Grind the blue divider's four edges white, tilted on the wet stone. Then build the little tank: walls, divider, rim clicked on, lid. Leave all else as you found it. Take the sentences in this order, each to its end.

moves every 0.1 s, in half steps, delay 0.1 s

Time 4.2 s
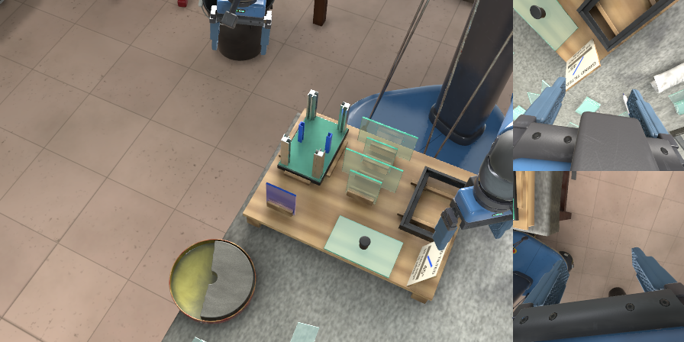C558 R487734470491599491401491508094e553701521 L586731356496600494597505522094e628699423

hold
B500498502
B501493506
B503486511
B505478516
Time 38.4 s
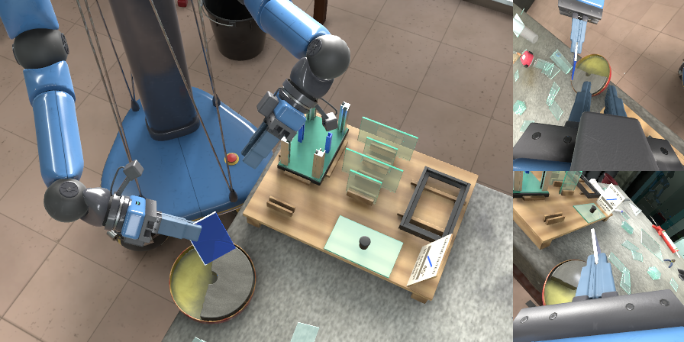C558 R471741360590540485518431430003e395704445 L493727393444567451489553584024e495709493

R516546456489524521500 L517514506513484471500
R512538463491520518500 L517514506513484471500
R507524477495514511500 L519512507514484469500
R504512488497508505500 L518512509514484469500
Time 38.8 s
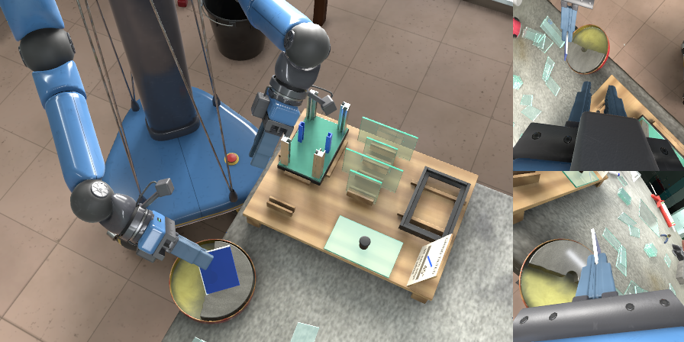C558 R474750352580550468518429432003e398703443 L497730395467582453490547588024e493709494

R502504496 L518512509513484471500
L518512509513484471500
L518510509513484471500
L514508507510488476500
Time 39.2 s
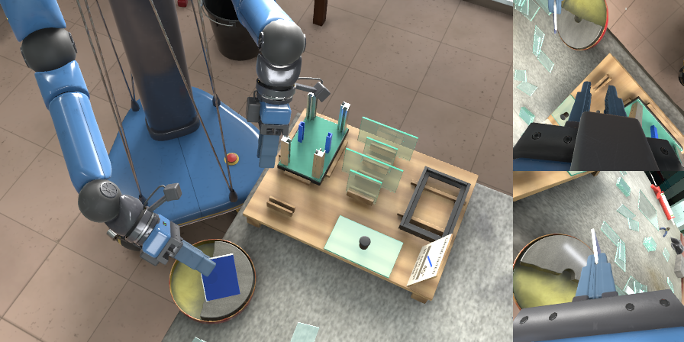C558 R475751351579551466517429432003e399703443 L502733397496592460488539591024e491709493

L509504505506492483500
L505502503503496490500
L502500501502498496500
hold
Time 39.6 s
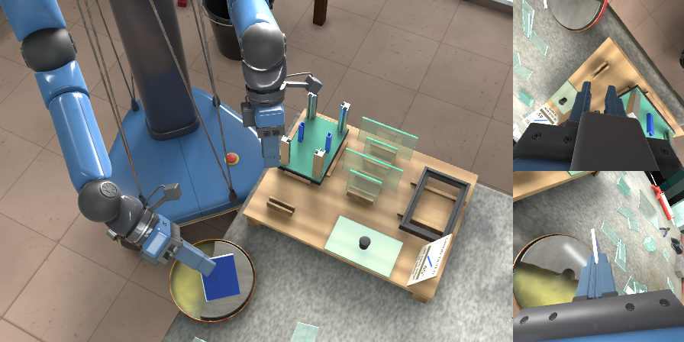C558 R475751351579551466517429432003e399703443 L503734398505593463488538592024e490709493

hold
R500502500
R500518500502500501500
R500530500
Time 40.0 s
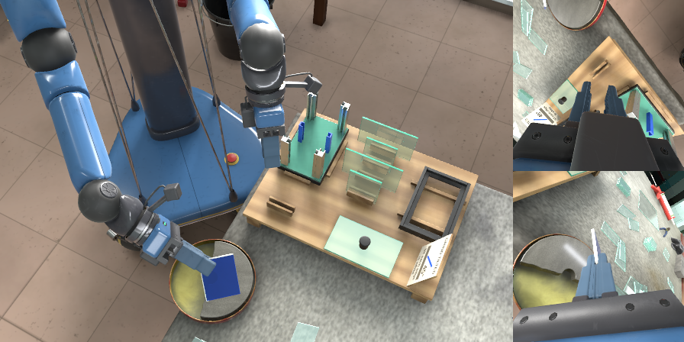C558 R475752351579552466517429432003e399703442 L503734398505593463488537592024e490709493

R500522500
R499510502
R502502510
R505500521
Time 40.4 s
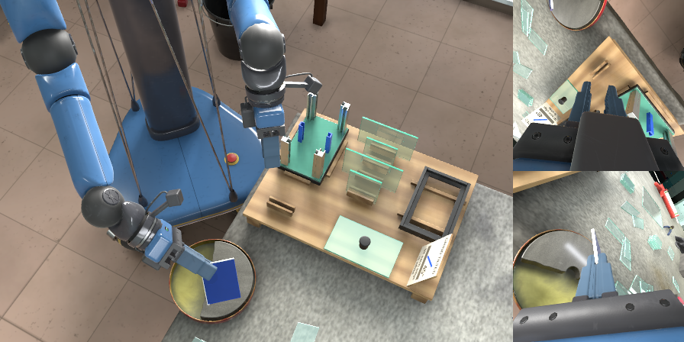C558 R475756351578552466517429431003e399703442 L503734397505593463488537592024e490709493

R510502532
R514504539
R509506534
R506504523
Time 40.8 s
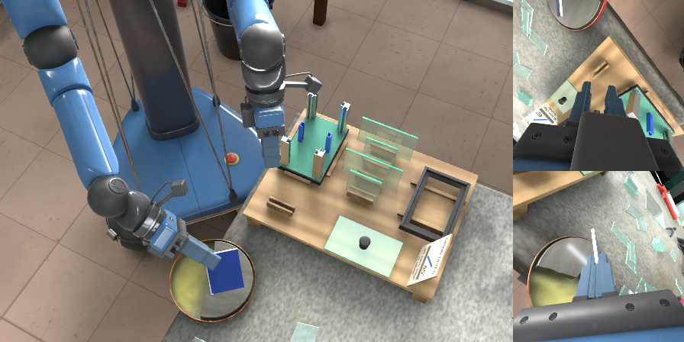C558 R477757358578552466518429431003e398705448 L503733398505593463488537592024e490709493

R500502504
R495502484
R491504469
R488504462
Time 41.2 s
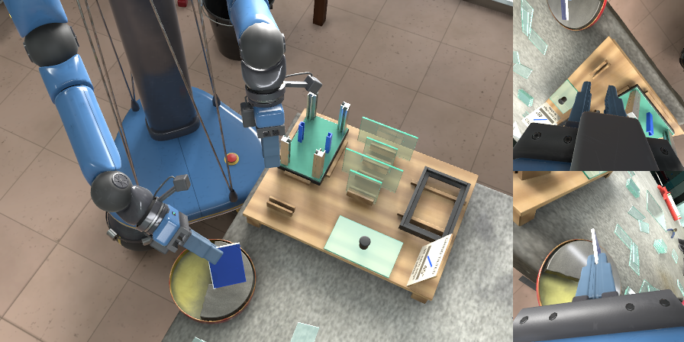C558 R477758357579552466517429431003e399704446 L503733398505593463488537592024e490709493

R488504467
R491504478
R499504497
R505506516
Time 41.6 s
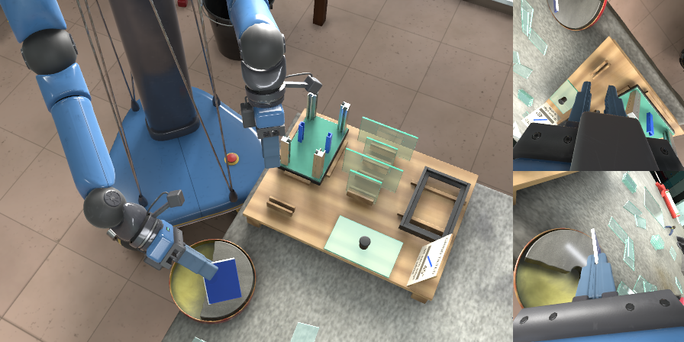C558 R475759351579551466517429432003e400702441 L503733397505593463488537592024e490709493

R510508532
R512508542
R511508539
R509508527
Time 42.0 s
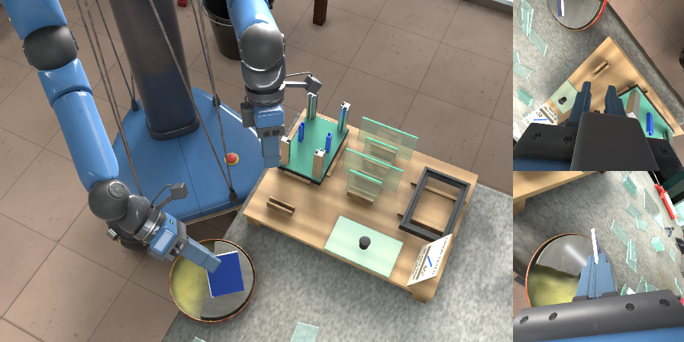C558 R477759357579551465516428432003e398705448 L503733398505593463488537592024e490709493

R503510508
R497510489
R490510472
R486512461
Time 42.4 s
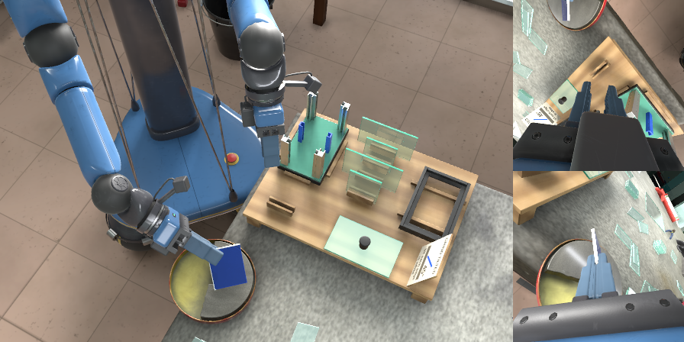C558 R477759358580550466516428432003e399704445 L503733398505593463488537592024e490709493

R487512464
R490512475
R496512495
R503512513
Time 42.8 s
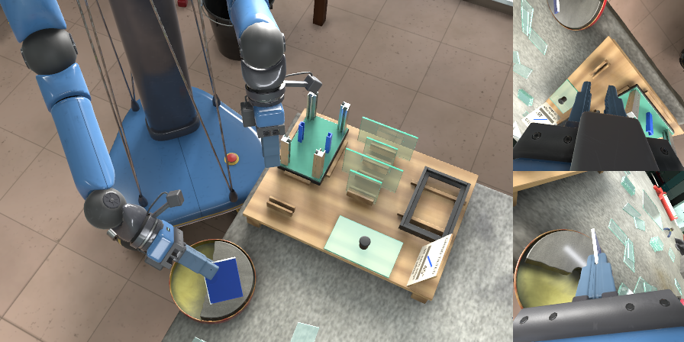C558 R475759352580550466516428432003e400702441 L503733398505593463488537592024e490709493

R509512531
R513512545
R512512542
R507512530 L502500501
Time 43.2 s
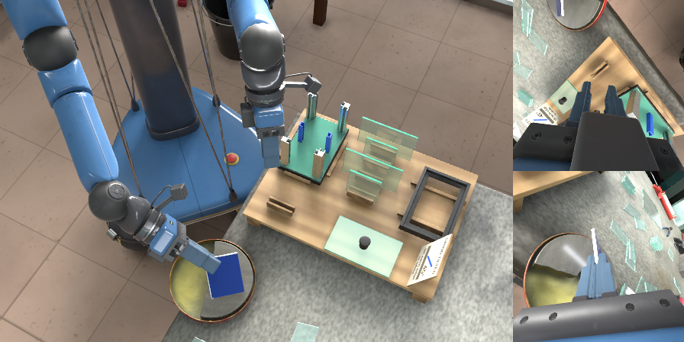C558 R477759358579550464515428433003e399705447 L503733398505593463488537592024e490709493

R502512510
R496512491
R491512473
R488512462
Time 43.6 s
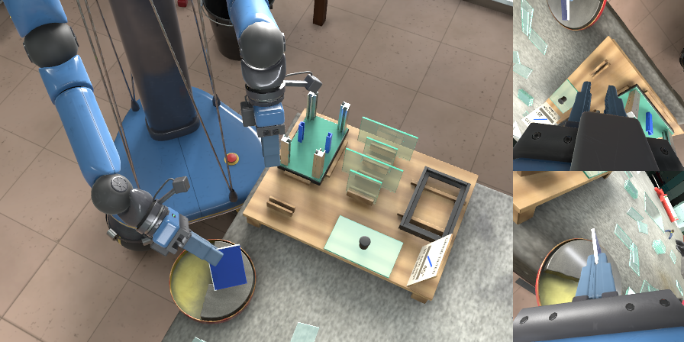C558 R477759357580550466516428432003e399704445 L503733398505593463488537592024e490709493

R487514464
R489514474
R496512495
R502514514
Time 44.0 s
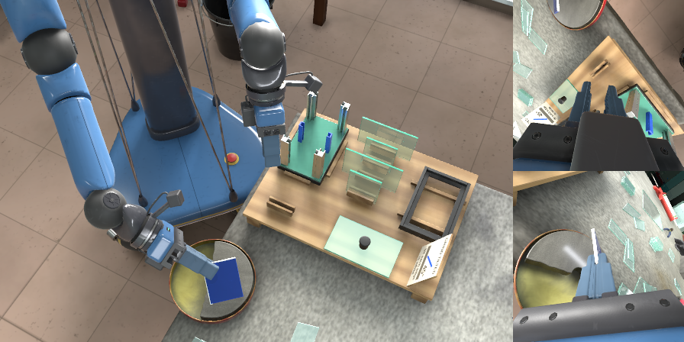C558 R475759352580549466516428433003e400702441 L503733398505593463488537592024e490709493

R509514531
R513512545
R511512544
R508514533
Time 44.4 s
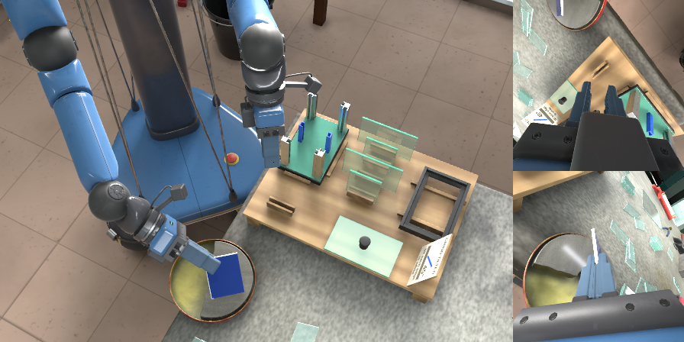C558 R477759358579550464515427433003e398705447 L503733398505593463488537592024e490709493

R506514519
hold
R501512507
hold
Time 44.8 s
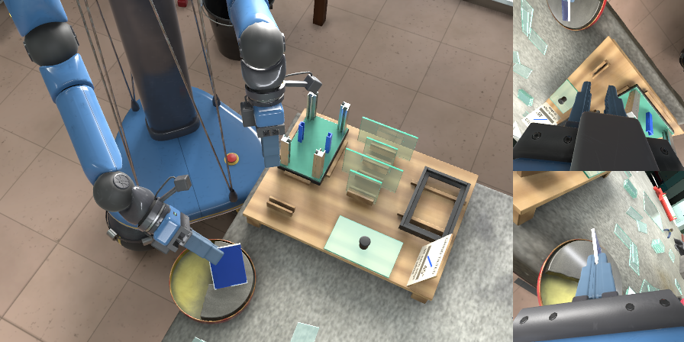C558 R478759360579549464515427433003e398705449 L503733398505593463488537592024e490709493

hold
hold
R496514498505498503500
R493514487506498501500
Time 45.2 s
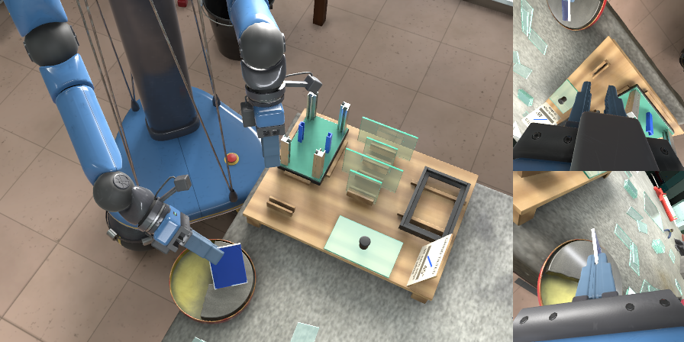C558 R477759360580549465515427433003e398705448 L503733398505593463488537592024e490709493

R489514469506498501500
R487512460
R487514464
R490514475
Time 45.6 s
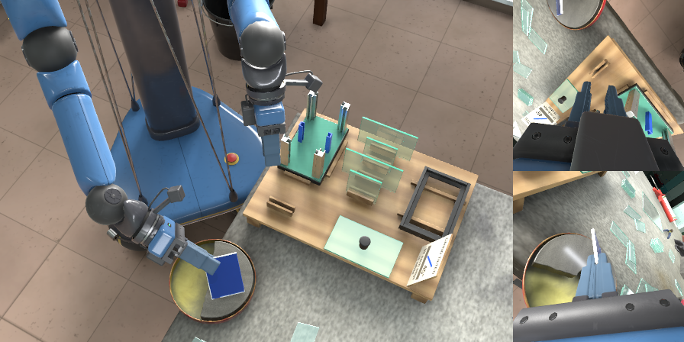C558 R475759353581548466515428433003e400702441 L503733398505593463488537592024e490709493

R496512495
R502512514
R508512533
R511512544
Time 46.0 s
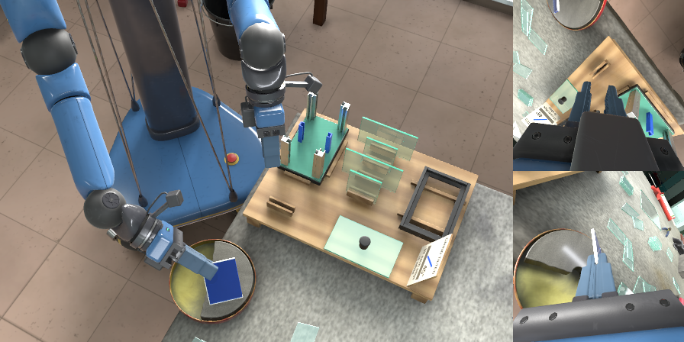C558 R476759354580548465514427433003e399703443 L503734398505593463488537592024e490709493

R512512542
R509512531
R503512513
R497512492
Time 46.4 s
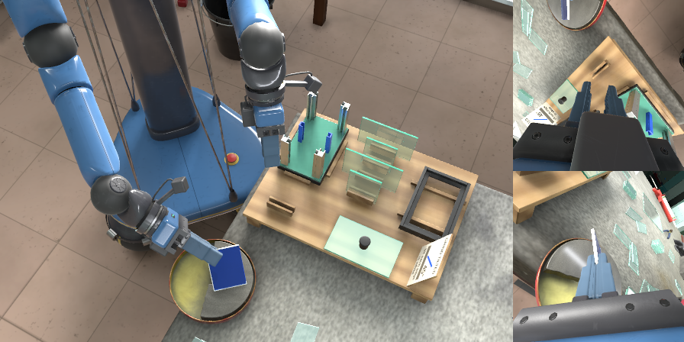C558 R477759359580548465515427433003e398705448 L503733398505593463488537592024e490709493

R491512473
R488514462
R487514464
R490512475
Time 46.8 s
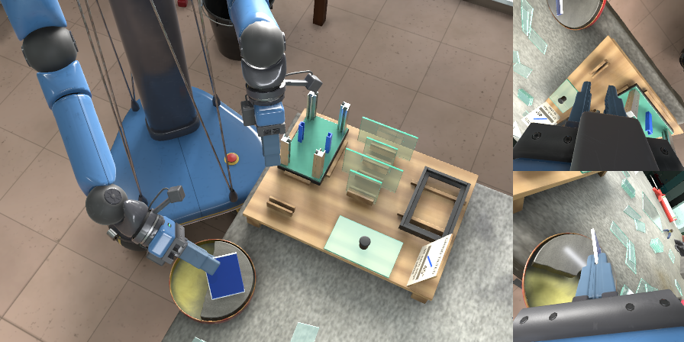C558 R475759353581548466515428433003e400702441 L503733398505593463488537592024e490709493

R496512495
R502512514
R508512533
R510512546
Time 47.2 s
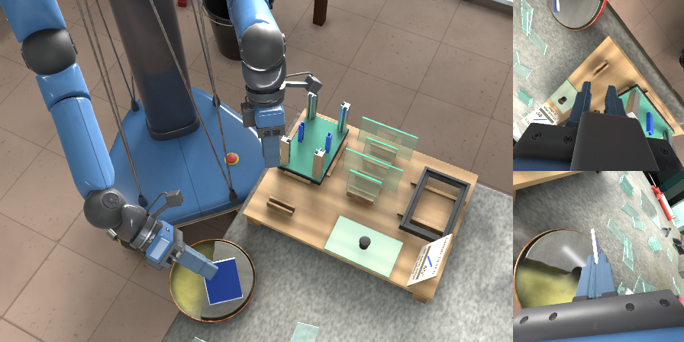C558 R476759354580548465514427433003e399703443 L503734397505593463488537592024e490709493

R512510542
R510510532
R506512519
R502512510
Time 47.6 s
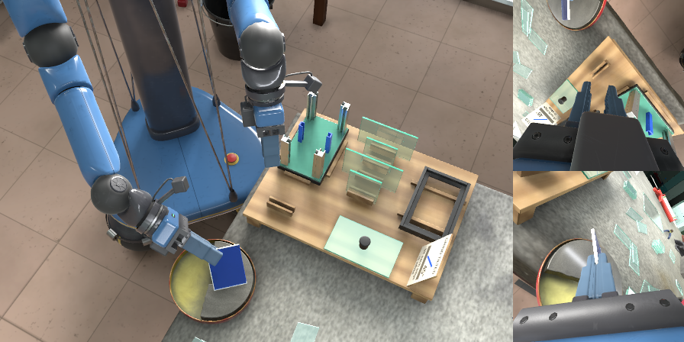C558 R477759359580548465514427433003e398705448 L503733398505593463488537592024e490709493

hold
hold
R500494504503500504500
R498478499499500506500
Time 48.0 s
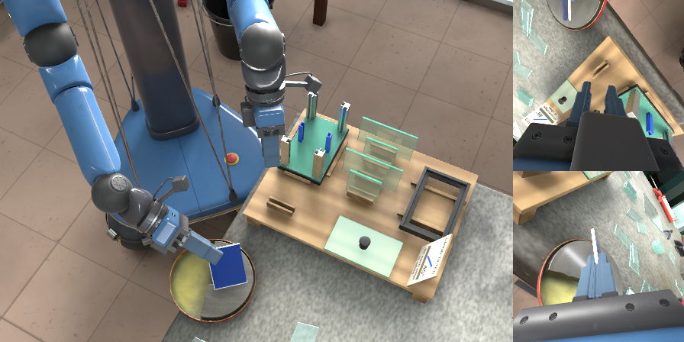C558 R477758360579550465516428432003e398706449 L503734398505593463488537592024e490709493

R497476492488502514500
R497488492480504521500
R497494492476506524500
R497496489476506526500
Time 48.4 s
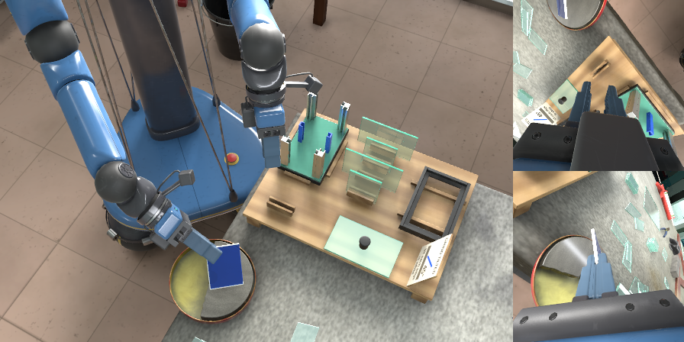C558 R477756358569556455526422443003e398706452 L503733398505593463488537592024e490709493

R496498491475506527500
R496498491475506527500
R497498492476506528500
R496496491477506527500
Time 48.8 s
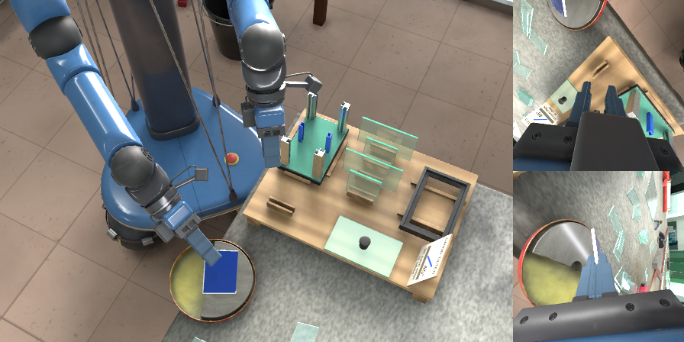C558 R476755356557560443539420455003e399707455 L503734398505593463488537592024e490709493

R496496491476506526500
R496496491475506527500
R496496491476506528500
R494496490476506528500
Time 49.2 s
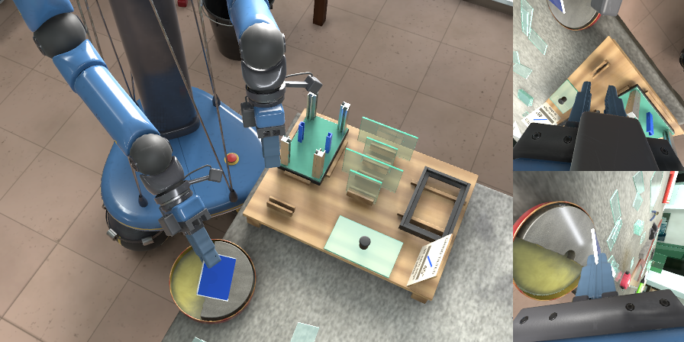C558 R475755354542558430553422467003e401707456 L503734398505593463488537592024e490709493

R493496492477506527500
R495496493478506525500
R498496495484504519500
R499496497490502511500
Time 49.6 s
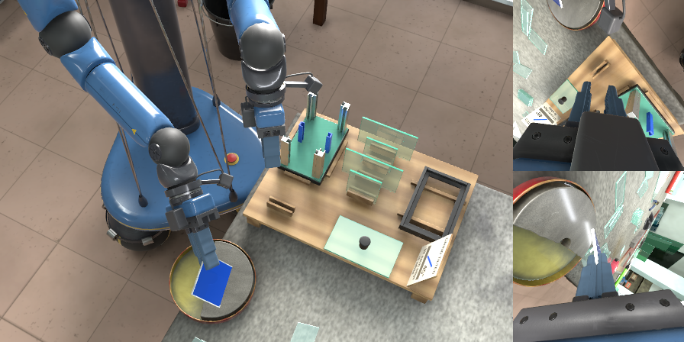C558 R474754352529553420566429476003e404706456 L503734398505593463488537592024e490709493

R498496499495502506500
hold
hold
R500504500
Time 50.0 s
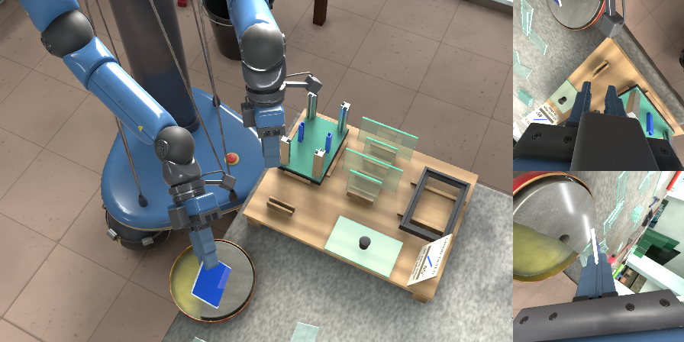C558 R474754352526552419567430477003e404706456 L503734398505593463488537592024e490709493

R500524500
R500542500501500498500
R500542500
R501524503
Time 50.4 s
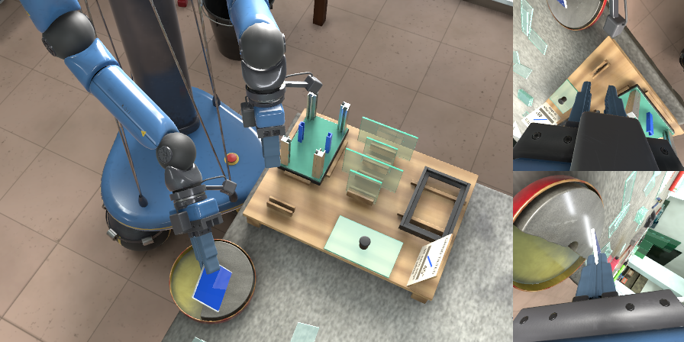C558 R474761352527552419567429477003e406705455 L503734398505593463488537592024e490709493

R502504510
R505498521500500500500
R510502532
R512506538
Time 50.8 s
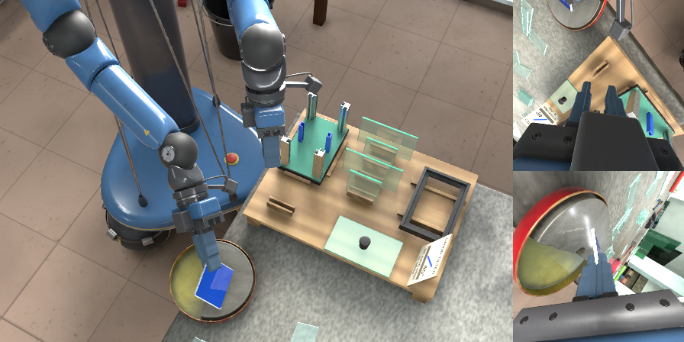C558 R476762357527551418567429478003e405706457 L503734398505593463488537592024e490709493

R511508535
R508508524
R500510504
R494510486
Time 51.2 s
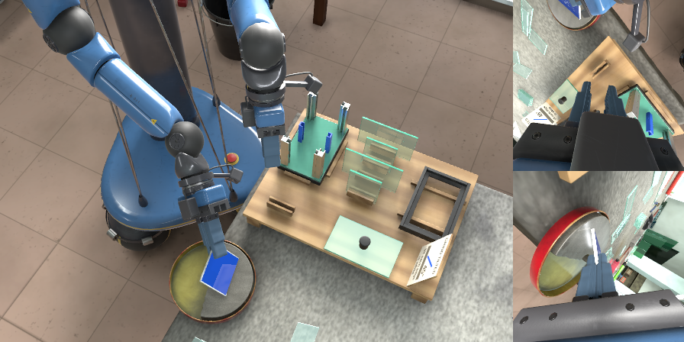C558 R477762361527550418567429478003e404707459 L503733398505593463488537592024e490709493

R489512469
R486512461
R485514463
R487514473
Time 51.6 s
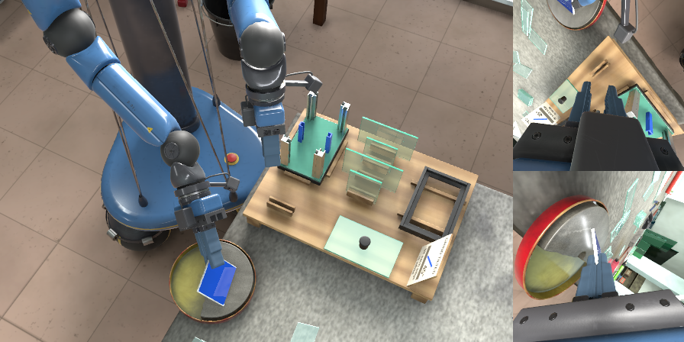C558 R475762354528550418566428479003e406706455 L503733398505593463488537592024e490709493

R492514494
R500514513
R505514530
R510516541
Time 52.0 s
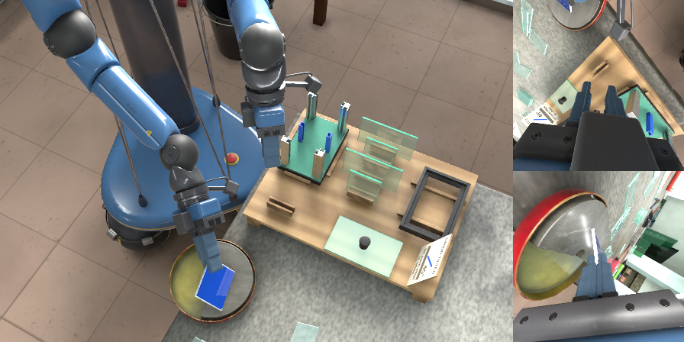C558 R475762356527549417566428479003e405706456 L503734398505593463488537592024e490709493

R509516539
R506516528
R498514508
R492516489
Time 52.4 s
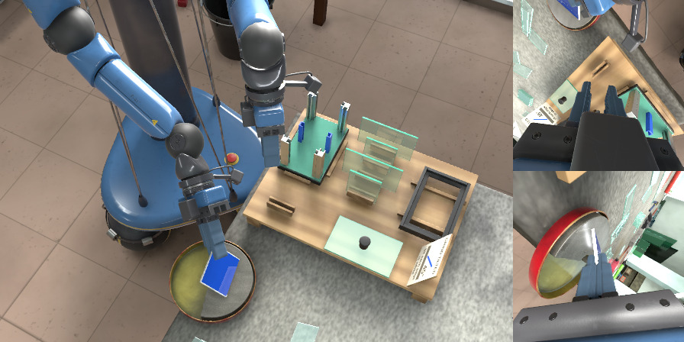C558 R477762361527549417566428479003e405707459 L503733398505593463488537592024e490709493

R488516471
R483516460
R482516461
R487516473
